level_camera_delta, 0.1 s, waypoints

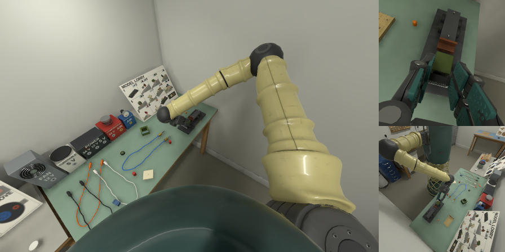R -38 623 598, 38 75 54, 82 0 -57, 33. Base. Camera 1487, 0 75 66, 100 0 0

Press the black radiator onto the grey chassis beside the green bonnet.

R502502503500500500492 B500500499
